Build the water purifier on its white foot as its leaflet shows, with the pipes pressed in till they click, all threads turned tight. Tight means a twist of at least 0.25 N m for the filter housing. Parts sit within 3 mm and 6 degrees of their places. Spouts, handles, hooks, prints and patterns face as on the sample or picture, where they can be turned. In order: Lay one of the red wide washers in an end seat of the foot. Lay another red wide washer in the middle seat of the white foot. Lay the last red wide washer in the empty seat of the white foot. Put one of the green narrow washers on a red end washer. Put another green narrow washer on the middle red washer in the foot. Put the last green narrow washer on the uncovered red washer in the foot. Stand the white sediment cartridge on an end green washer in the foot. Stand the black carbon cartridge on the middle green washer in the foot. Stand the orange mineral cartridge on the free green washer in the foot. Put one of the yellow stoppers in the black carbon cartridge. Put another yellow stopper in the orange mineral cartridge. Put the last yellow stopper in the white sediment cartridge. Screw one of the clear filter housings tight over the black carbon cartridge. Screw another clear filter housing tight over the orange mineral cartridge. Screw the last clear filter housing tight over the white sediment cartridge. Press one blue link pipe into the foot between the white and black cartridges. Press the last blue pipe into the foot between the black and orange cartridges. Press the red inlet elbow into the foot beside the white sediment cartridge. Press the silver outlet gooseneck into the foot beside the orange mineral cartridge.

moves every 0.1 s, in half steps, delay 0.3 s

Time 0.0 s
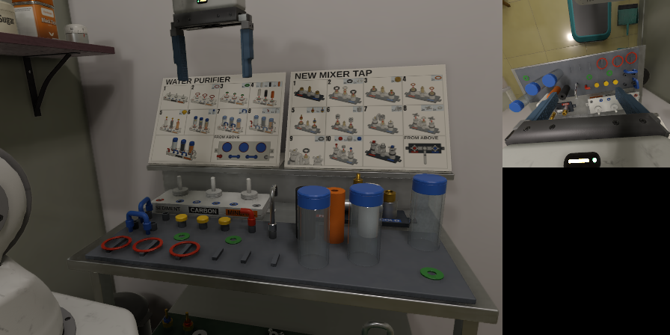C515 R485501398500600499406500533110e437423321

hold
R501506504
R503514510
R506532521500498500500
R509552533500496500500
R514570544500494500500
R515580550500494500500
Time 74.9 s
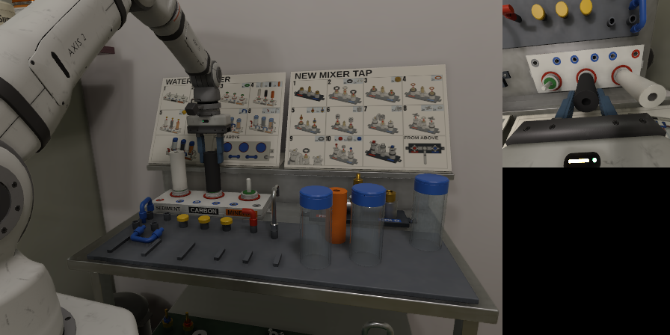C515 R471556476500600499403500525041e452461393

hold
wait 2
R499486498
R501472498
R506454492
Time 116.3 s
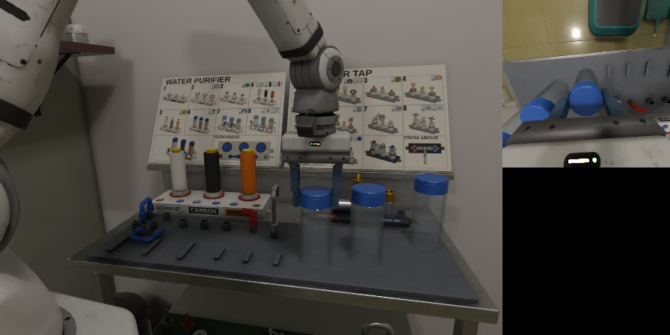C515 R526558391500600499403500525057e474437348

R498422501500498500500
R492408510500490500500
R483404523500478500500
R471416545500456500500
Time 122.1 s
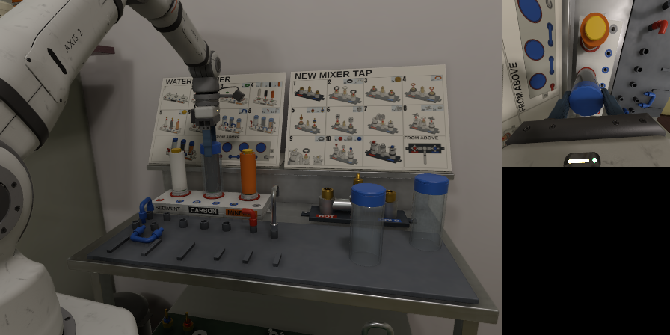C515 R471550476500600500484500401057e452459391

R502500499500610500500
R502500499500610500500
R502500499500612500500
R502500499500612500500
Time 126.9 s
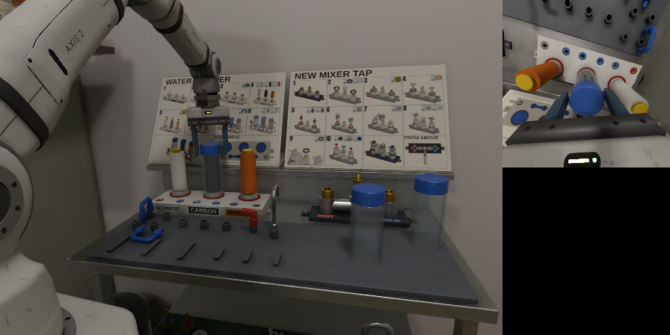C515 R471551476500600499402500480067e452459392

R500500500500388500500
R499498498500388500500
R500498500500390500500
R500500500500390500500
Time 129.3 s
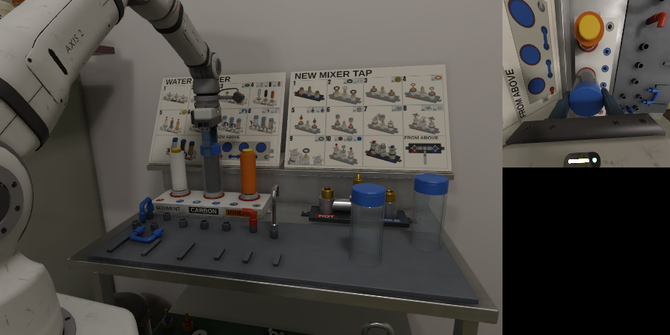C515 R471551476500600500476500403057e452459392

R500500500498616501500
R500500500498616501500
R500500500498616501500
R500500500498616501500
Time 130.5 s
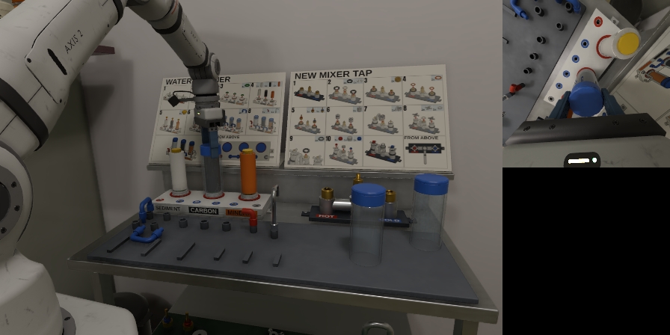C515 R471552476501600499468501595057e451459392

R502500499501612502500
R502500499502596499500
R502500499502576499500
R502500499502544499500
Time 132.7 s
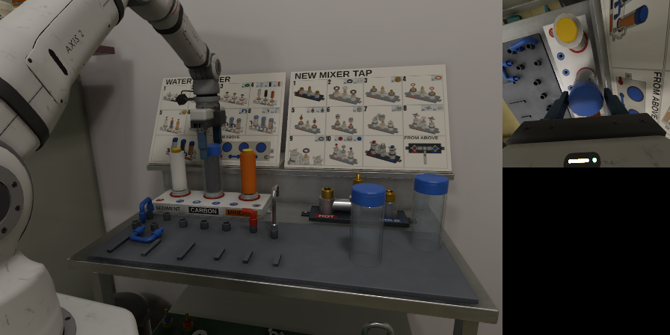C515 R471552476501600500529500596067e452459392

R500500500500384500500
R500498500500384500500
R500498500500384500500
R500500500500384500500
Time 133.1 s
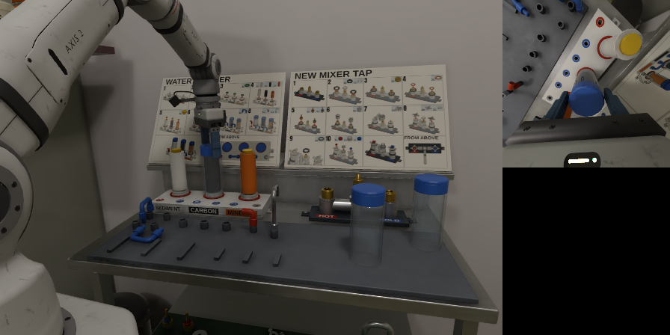C515 R471552476500600500446500584067e452459392

R500500500500384500500
R499500498500384500500
R499500498499386498500
R500500500499386498500
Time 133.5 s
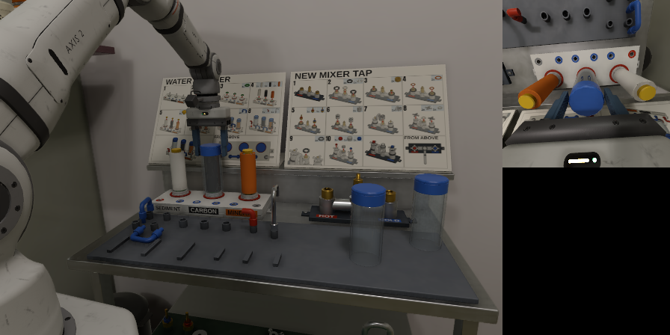C515 R471552476500600500401500514067e452459392

R500498500500384500500
R500500500500384500500
R499500498500384500500
R500500500500384500500
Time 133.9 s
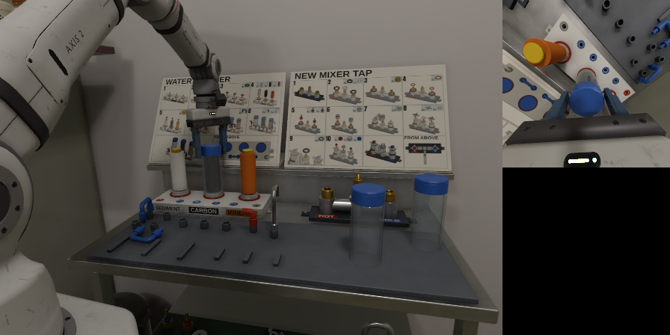C515 R471552476501600499424500435067e452460392

R500498500500384500500
R500500500500384500500
R499500498500384500500
R500500500500394500500
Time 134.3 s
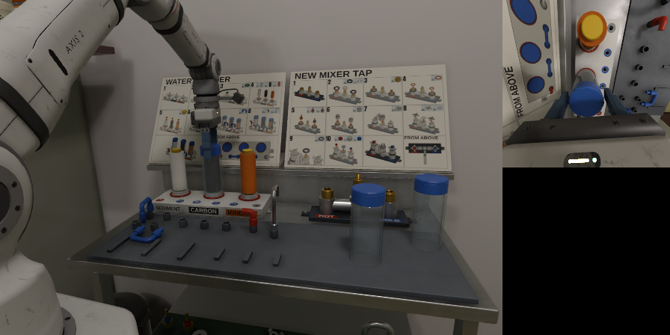C515 R471552476500600499500499400067e452460392

R500498500500414500500
R500498500500442500480
R500500500501474502500
hold
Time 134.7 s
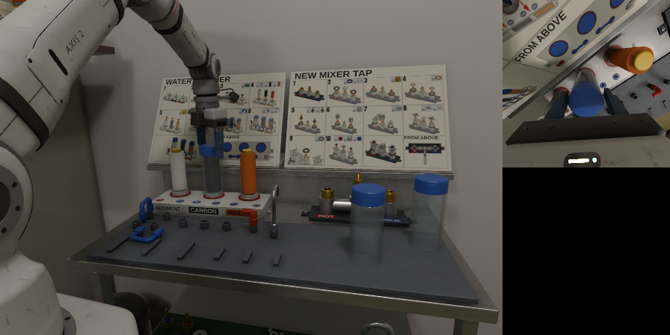C515 R471552476501600499574499433067e452460392

R500500500500500500500
hold
hold
R501500498499516498500
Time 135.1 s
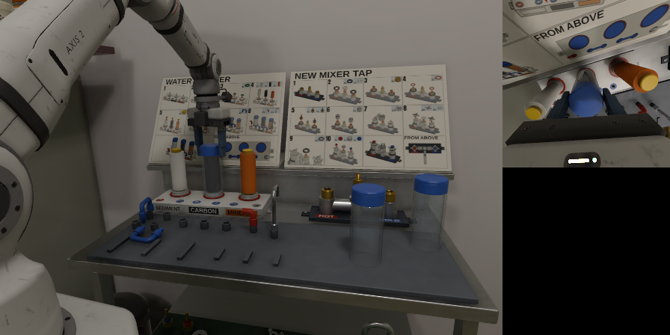C515 R471552476500600499589500455058e452460392

R501500498499542498500
R501500498499572498500
R501500498499598498500
R499500498499612498500
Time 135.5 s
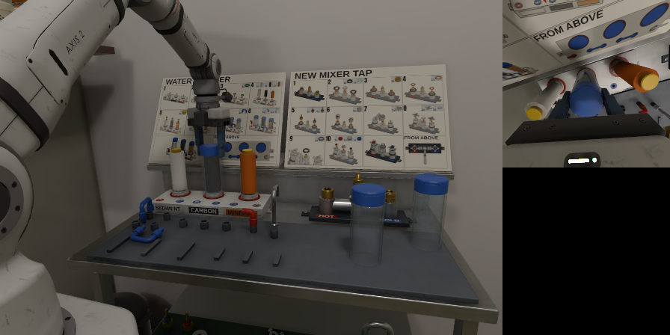C515 R471552476500600499587500451058e452460392

R499500498500614500500
R500500500500616500500
R500500500498616501500
R500500500498616501500
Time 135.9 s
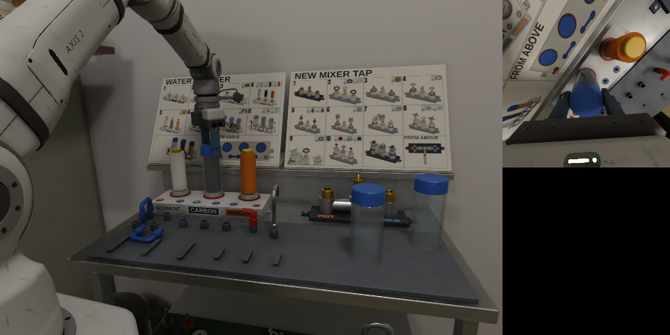C515 R471552476500600500539500408058e452459392

R500500500498616501500
R500500500498616501500
R500500500498616501500
R500500500498616501500
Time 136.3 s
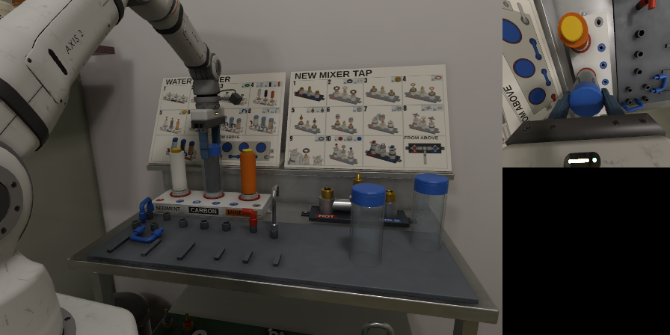C515 R471552476500600500456500410058e452459392

R501500502501616502500
R501500502501616502500
R501500502501616502500
R501500502501616502500
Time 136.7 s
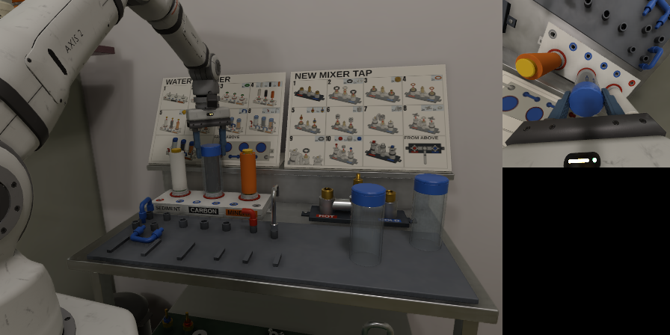C515 R471552476501600500403501475058e452459392

R502500501501616502500
R502500501501616502500
R502500501501616502500
R502500501501616502500
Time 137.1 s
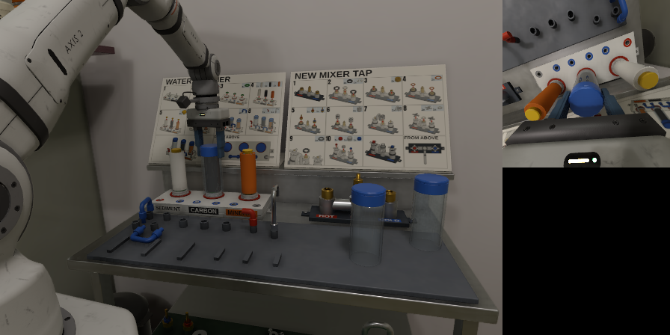C515 R471552476501600499418501557058e451459392

R502500501502616499500
R502500501502616499500
R502500499502616499500
R504500499502606499500
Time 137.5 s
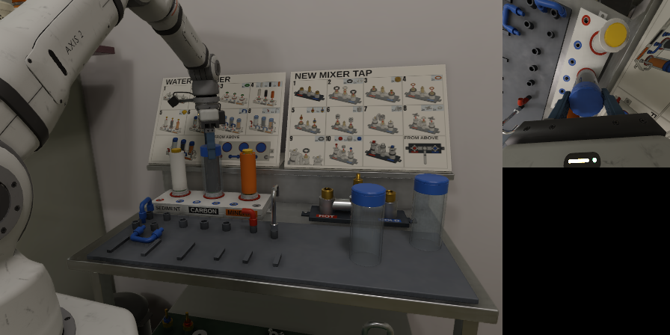C515 R471552476501600499489501599058e451460392

R504500499502588499500
R502500499502558499500
R502500499502526499500
hold
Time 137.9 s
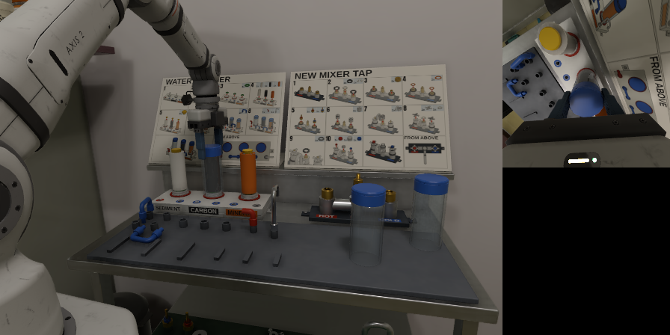C515 R471552476500600499566501575058e452460392

hold
R502500499502500499510
hold
hold
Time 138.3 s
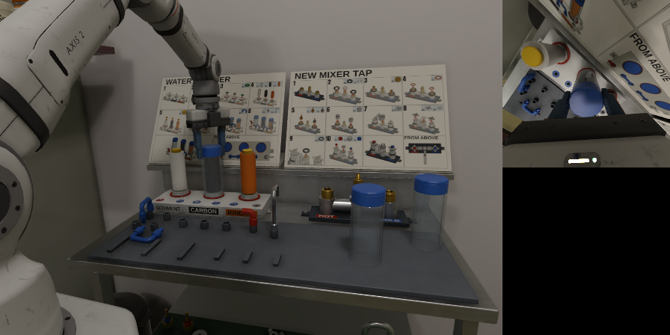C515 R471552476500600499584500555058e452460392

hold
R500498500500494500500
R500498500500472500500
R500500500500444500500
R499500498500414500500
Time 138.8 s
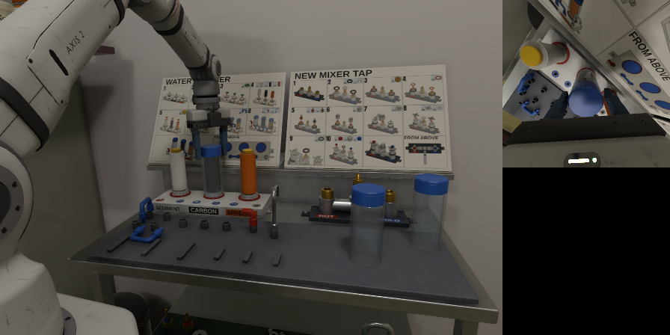C515 R471552476500600500584500555068e452460392

R500500500500394500500
R500498500500386500500
R500498500500384500500
R500500500500384500500
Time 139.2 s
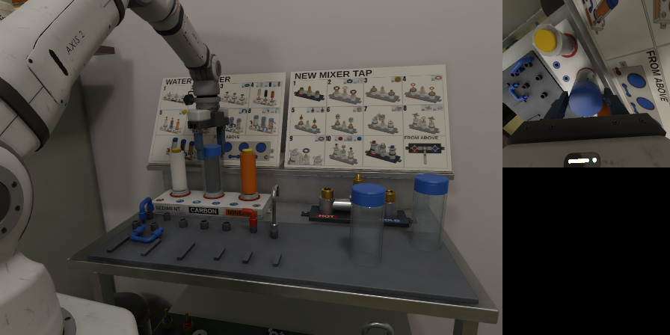C515 R471552476500600499557500582068e452460392

R500500500500384500500
R500500500500384500500
R499498498500384500500
R499498498500384500500
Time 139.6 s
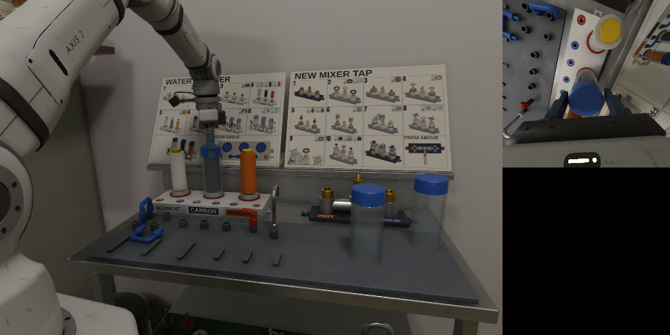C515 R471552476500600499475501597068e452460392

R500500500500386500500
R500500500500386500500
R500500500500384500500
R500498500500384500500
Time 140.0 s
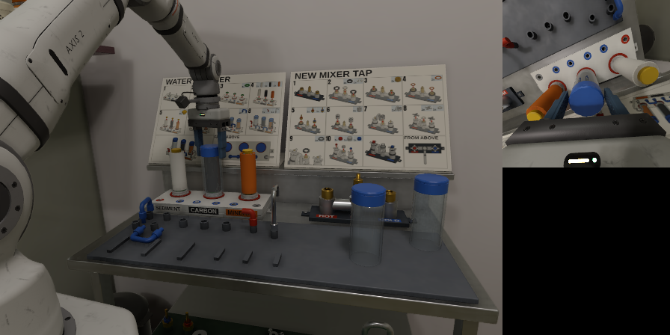C515 R471552476500600499410501544068e452460392

R500500500500384500500
R500500500500384500500
R499500498500384500500
R499500498500384500500
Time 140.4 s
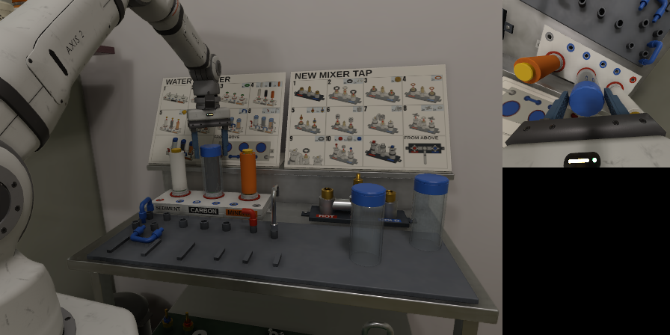C515 R471552476500600499408500462068e452460392

R500500500500384500500
R500498500500384500500
R500498500500384500500
R500500500502384499500
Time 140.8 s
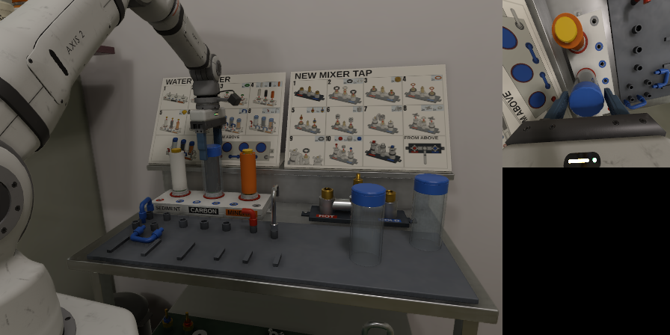C515 R471552476500600499469499405068e452460392

R500500500502388499500
R499500498500404500500
R499498498500426500480
R500500500500458500500
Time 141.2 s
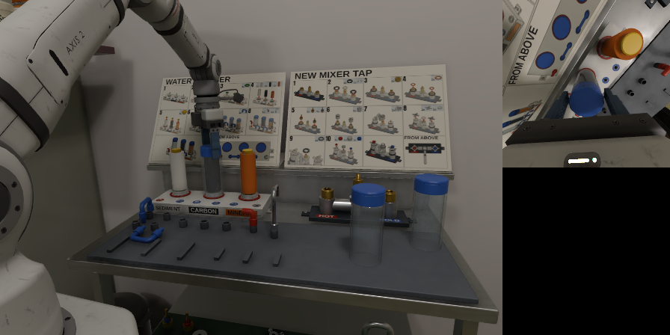C515 R471552476500600499552499414068e452460392

hold
R500500500500498500500
hold
hold
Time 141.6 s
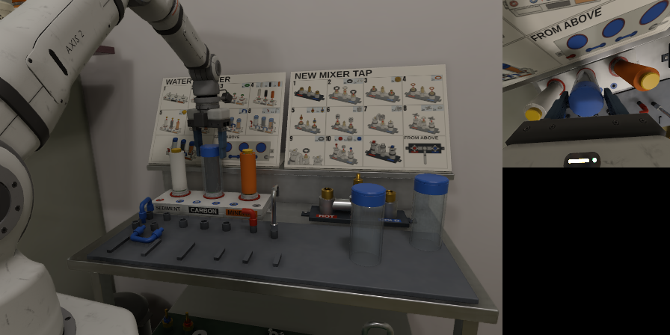C515 R471552476500600499589499454062e452460392

R502498499500506500500
R502498499500528500500
R502498499500556500500
R502500499500584500500
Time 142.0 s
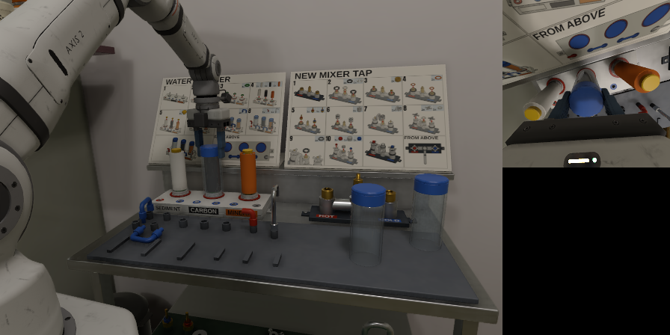C515 R471552476500600499589499455058e452460392

R502500499500604500500
R502500499500614500500
R502500499500616500500
R500500500500616500500
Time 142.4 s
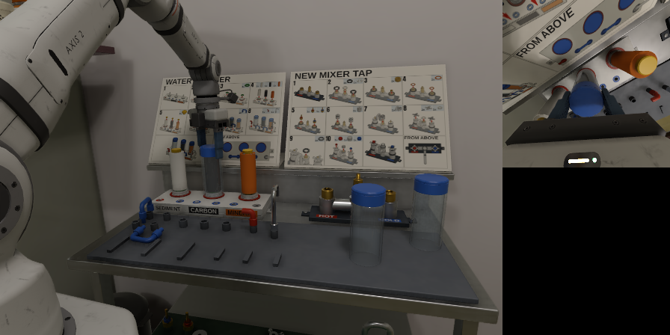C515 R471552476500600499566499425058e452460392

R500500500500616500500
R500500500500616500500
R500500500500614500500
R500500500500614500500
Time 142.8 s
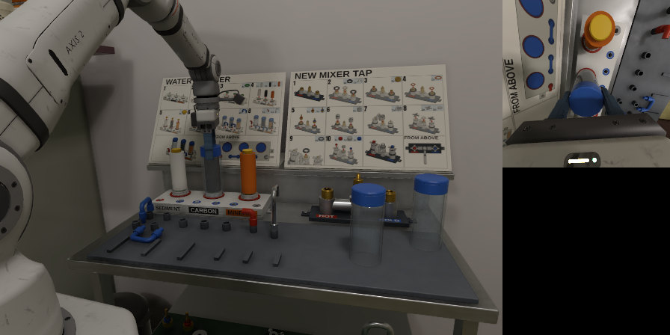C515 R471552476500600499478499402058e452460392

R500500500500612500500
R502500499500596500500
R502498499500572500500
R502498499500542500500
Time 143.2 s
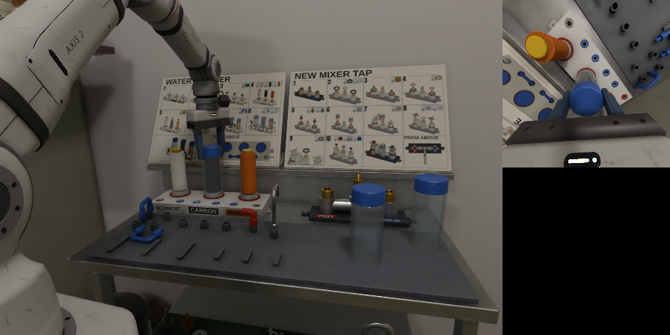C515 R471553476500600499418500443058e452460392

hold
hold
hold
R502498499500504500512
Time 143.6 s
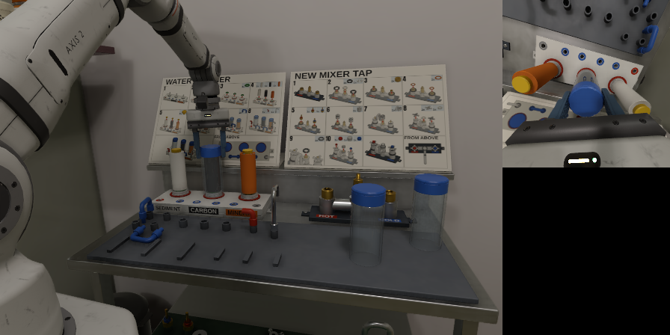C515 R471553476500600499400500492058e452460392

hold
hold
R500500500500504500500
hold
hold
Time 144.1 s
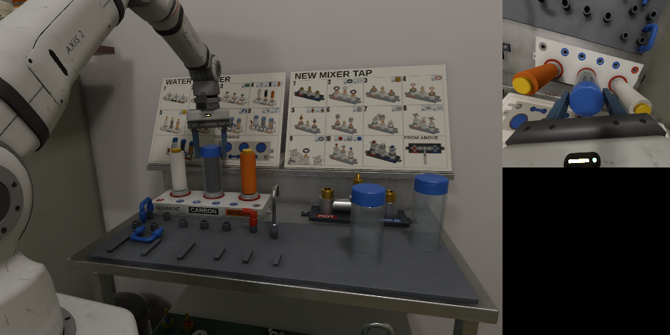C515 R471552476500600499400500493067e452460392

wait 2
R500486500
R502470499
R507452494500498500500
R515444488500496500500
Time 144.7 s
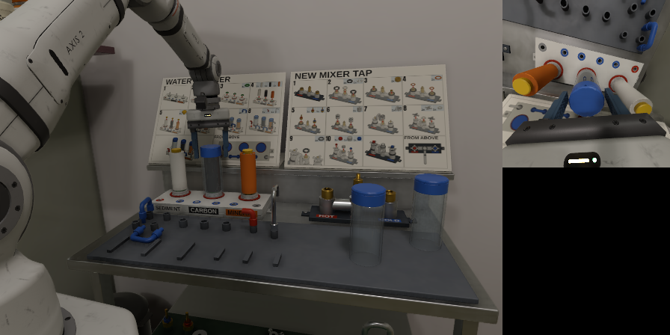C515 R471553476500600499400500495070e452460392

R544458472500490500500
R574480451500484500500
R592496440500480500500
R597498437500476500500
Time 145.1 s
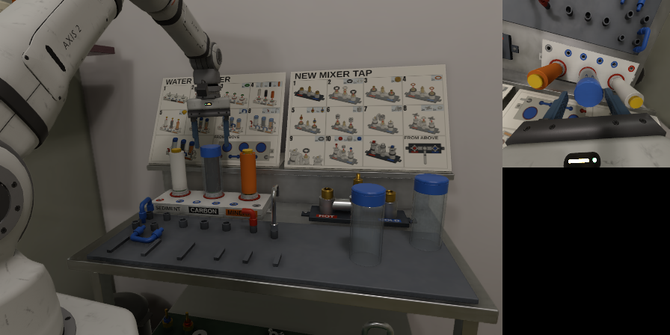C515 R473544475500600500400500493070e452457389

R598502434500476500500
R600502434500478500503
R600502434500478500500
R599500436499476498500
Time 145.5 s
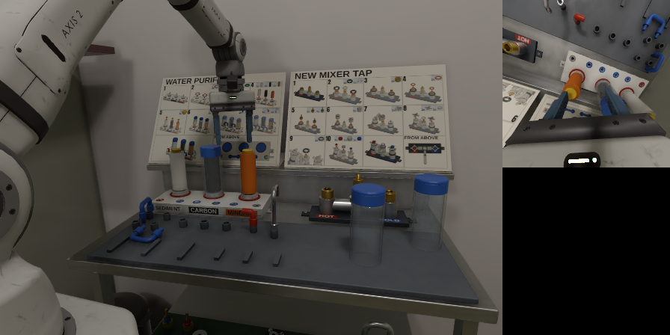C515 R493541462500600500403500477070e462451380

R599500436499476498500
R598500434499478498500
R600502434500478500500
R598502434498478501500
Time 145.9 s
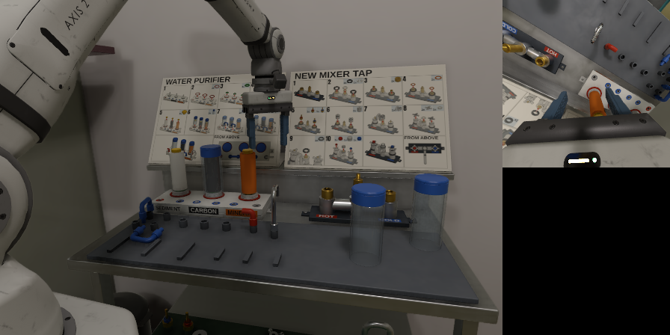C515 R515542448500600500408500460073e471449373

R599502436498478499500
R599502436499476498500
R598502434500476500500
R600502434500478500500
